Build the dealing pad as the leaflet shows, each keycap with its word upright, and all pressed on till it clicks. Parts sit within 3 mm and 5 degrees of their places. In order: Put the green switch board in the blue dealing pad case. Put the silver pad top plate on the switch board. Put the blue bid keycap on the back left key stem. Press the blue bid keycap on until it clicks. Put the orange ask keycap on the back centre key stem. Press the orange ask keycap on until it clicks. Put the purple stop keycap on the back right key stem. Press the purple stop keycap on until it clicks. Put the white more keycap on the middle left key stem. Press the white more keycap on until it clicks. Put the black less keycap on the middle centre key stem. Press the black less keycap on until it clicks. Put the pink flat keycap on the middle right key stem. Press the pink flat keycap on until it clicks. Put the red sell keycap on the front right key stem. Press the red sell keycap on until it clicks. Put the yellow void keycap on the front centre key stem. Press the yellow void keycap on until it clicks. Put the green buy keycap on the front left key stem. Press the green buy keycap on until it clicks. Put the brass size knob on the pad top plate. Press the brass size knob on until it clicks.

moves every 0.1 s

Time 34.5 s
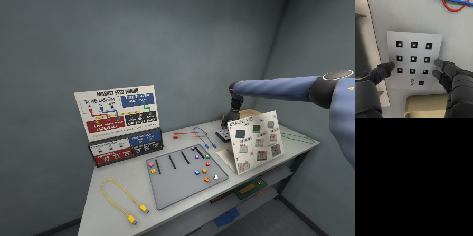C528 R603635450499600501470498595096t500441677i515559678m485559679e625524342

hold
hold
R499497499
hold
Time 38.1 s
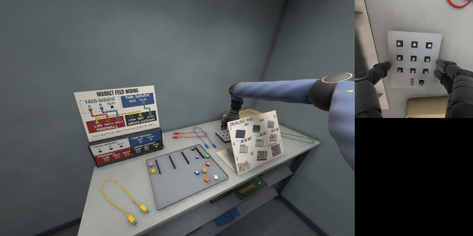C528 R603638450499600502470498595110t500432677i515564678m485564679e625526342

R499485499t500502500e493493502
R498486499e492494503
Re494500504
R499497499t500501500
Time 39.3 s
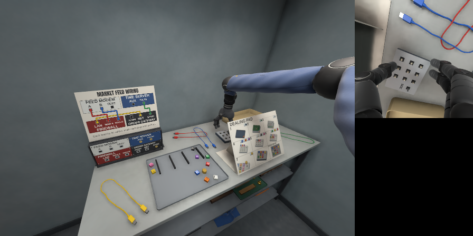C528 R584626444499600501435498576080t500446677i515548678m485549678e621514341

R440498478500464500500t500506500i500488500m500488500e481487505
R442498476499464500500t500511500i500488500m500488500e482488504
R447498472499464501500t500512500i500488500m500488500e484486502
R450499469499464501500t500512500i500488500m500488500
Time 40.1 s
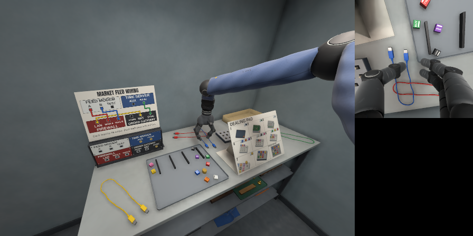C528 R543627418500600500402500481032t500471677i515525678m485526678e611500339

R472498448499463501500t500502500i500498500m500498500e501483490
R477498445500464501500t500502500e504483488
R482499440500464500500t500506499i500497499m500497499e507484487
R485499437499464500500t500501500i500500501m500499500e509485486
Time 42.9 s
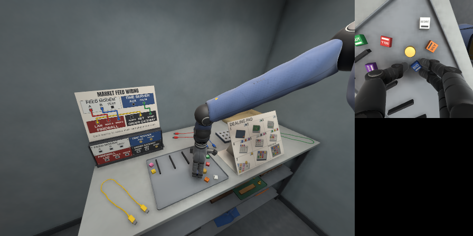C528 R527643365499600500478500403025t500476676i515523678m485523678e613494336

Rt500499500
hold
Rt500504500i500496500m500496500
Rm500495500
Ri500496500
Rt500505500i500496500m500495500
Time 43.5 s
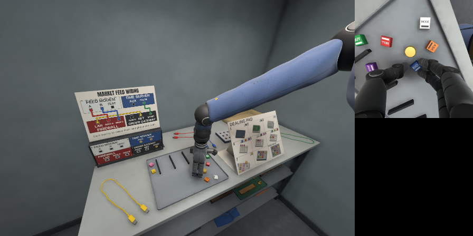C528 R527643365499600500478500403020t500477676i515520678m485519678e613494336

Ri500496500m500496500
Rt500505500i500496500
Rt500501500i500499500m500499500
Rt500504498i500498499m500498499
Rt500505498m500497499
Rt500506498i500497499m500496499
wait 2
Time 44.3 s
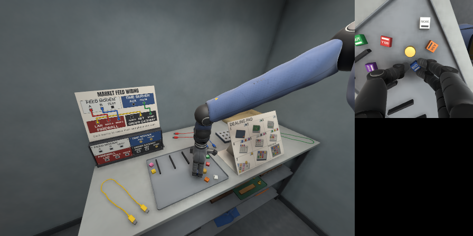C528 R527643365499600500478500402015t500479676i515517678m485516678e613494336

R499487500
R500472504499499500500e504484488
R502461519500494500500e502477484
R505461534500488500500e498479487
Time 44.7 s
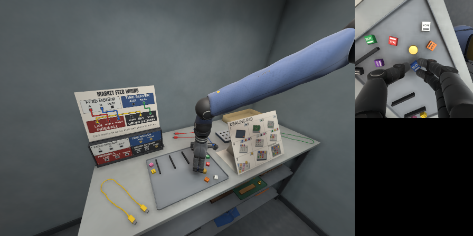C528 R527634368499600500481499402014t500480676i515517678m485516678e613488331

R508473549500483500500e497496498
R510488559500481499500e498514511
R513498562500480499500e494519516
R515499561501479499500e495523517
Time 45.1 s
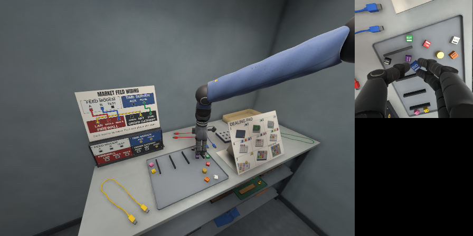C528 R532627391499600499507499400014t500480676i515517678m485516678e612489333

R518498559501478499500e494521516
R522498558502478499500e497525516
R526498556502478499500e495520514
R531500554501478499500e497524514
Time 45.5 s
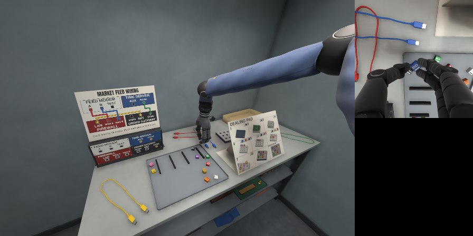C528 R539627413499600499535499406014t500480676i515517678m485516678e610498339

R536499551501478499500e496520512
R541499547502478499500e501523511
R546498542502478499500e501518508
R550498538501479499500e501519508
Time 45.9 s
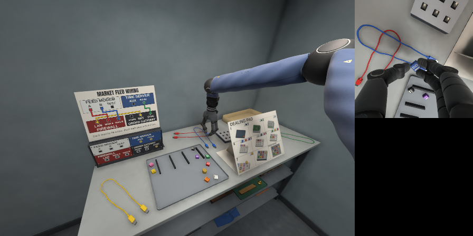C528 R558627436500600499566500425014t500480676i515517678m485516678e609505343

R552498535501479499500e500518508
R552499533501479499500e498517508
R548502530502481499500e497520510
R541504526502484499500e495522511
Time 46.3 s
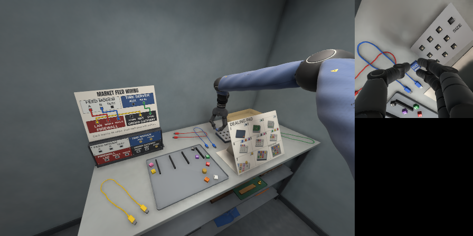C528 R579627450500600500585500447014t500480676i515517678m485516678e609511345

R526511516501490499500
R511515507501495499500
R502511501
hold
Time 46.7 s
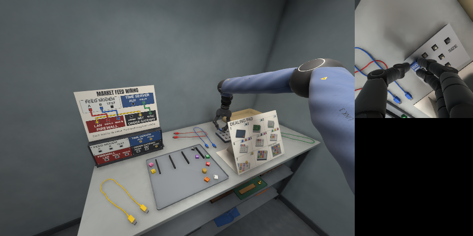C528 R586632455500600501590500456014t500480676i515517678m485516678e609516347

hold
hold
hold
R498504499499500498500
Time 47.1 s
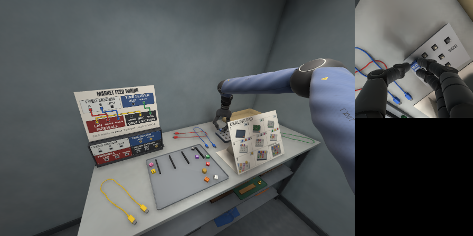C528 R586632455500600501590500455014t500480676i515517678m485516678e609516347

R498508498498499498500
R497510498
R500508499
R500504499
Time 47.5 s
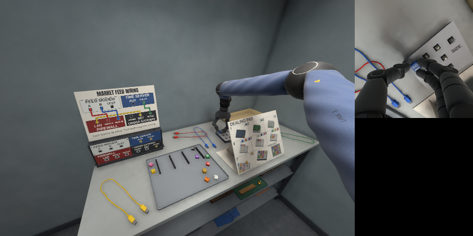C528 R586636454502600499590498456014t500480676i515517678m485516678e607519349

hold
Rt500504499m500495498
hold
Rt500503499m500497498
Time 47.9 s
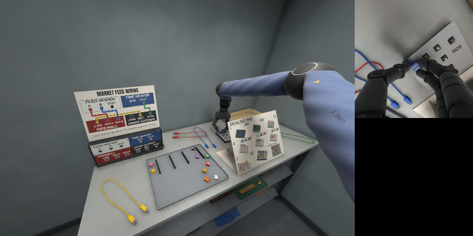C528 R586636455502600499590498456014t500480676i515517678m485516678e607519349

R499499499t500501500i500499500m500499500
Rt500499500i500501500m500501500
Rt500498500i500502500m500502501
Rt500497500i500503500m500503500
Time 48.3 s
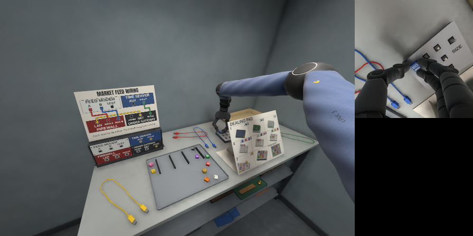C528 R586636455502600499590498456017t500479676i515518678m485518678e607519349

hold
Ri500502500m500502500
Rt500501500
hold
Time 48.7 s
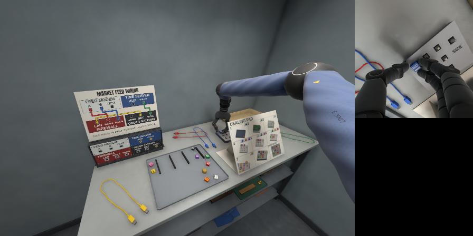C528 R586637455502600499590498456021t500477677i515521678m485520678e607519349

R499495499t500501500i500501500m500502500
R499492499t500499500
R499490499
R499489498
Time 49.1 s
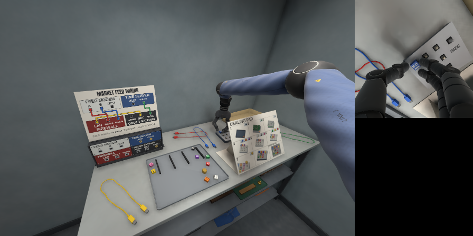C528 R586634455502600499590498456022t500477677i515522678m485522678e607518349

R499489499
R499490499
R499493499
hold
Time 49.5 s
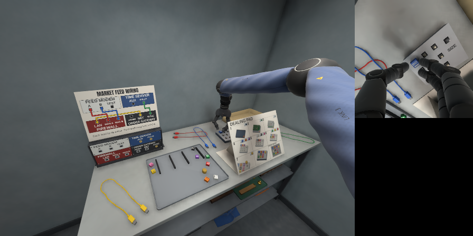C528 R586631455502600499590498456022t500477677i515522678m485522678e607516348

hold
hold
R505498496499500499500
R511496492499500498500
R514497491499500497500
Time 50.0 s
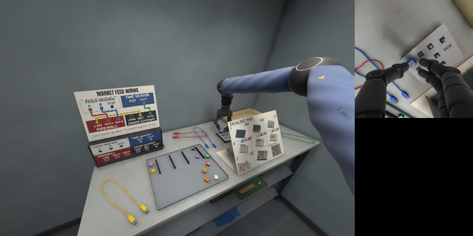C528 R590631453503600498590496456023t500477677i515522678m485522678e607515348

R514499491
R508502494499500498500
R502503497
R497505499
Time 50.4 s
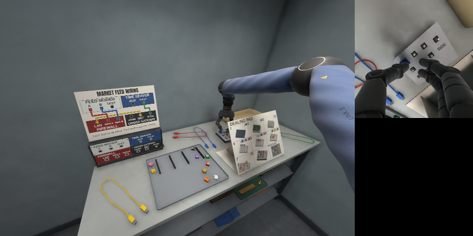C528 R593632451506600497590494456023t500477677i515522678m485522678e608515347

R498507500500500500500
R498507500
R499508499
hold
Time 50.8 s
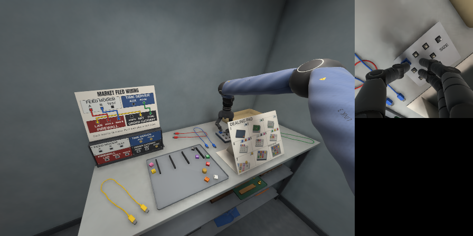C528 R592633452505600498590495456020t500479675i515522678m485522678e609516348

Rt500496502
R501501498
R501496498t500495503
R501491498t500495503
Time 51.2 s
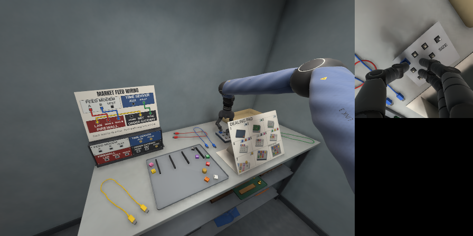C528 R593633452505600497590495456023t500476677i515522678m485522678e609516347

R500488499
R499489498t500500499
Rt500502499
hold
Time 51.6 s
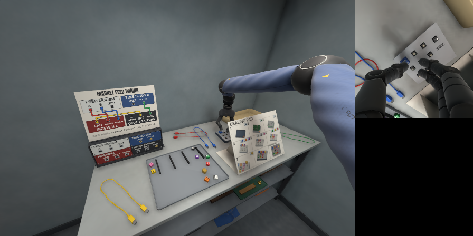C528 R593630451505600497590494456024t500475677i515522678m485522678e609514347

hold
R492488497500503500500i500501500m500501500
R482479493500508500500
R463481485501516500500
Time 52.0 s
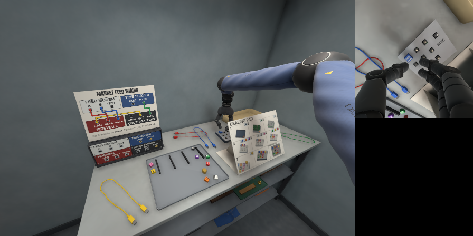C528 R588625450505600497586494449024t500476677i515522678m485522678e608512346

R448494478500524500500
R440500476500528500500
R440501476500529500500
R440501474500529500500e491503505
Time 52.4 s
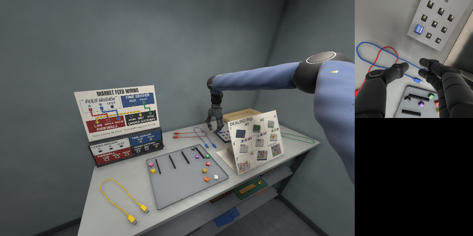C528 R564625440504600496559495420024t500476677i515523678m485523678e609512346

R441501471500530501500e488496504
R443500467500531501500e493499503
R448500461500533501500
R456501455500534501500
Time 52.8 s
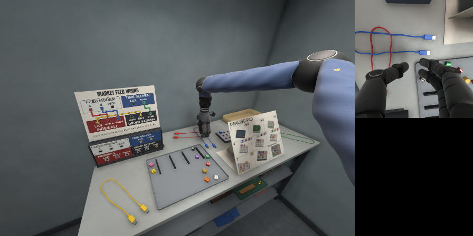C528 R542626425502600496518496402024t500476677i515523678m485523678e608511346

R463501450500534501500
R472500445500534500500
R481501440499534500500e524509492
R491501436499533501500e524488483
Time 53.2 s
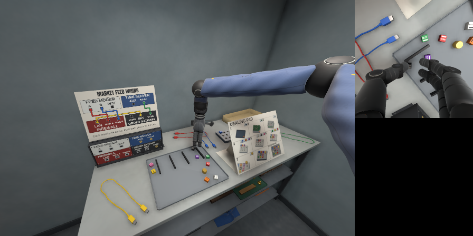C528 R531626402500600497469497405024t500476677i515523678m485523678e616515344

R498500435499531501500e523475477
R504499433499530500500e528484477
R508501434498529500500e530491478
R510502435498529501500e529489476
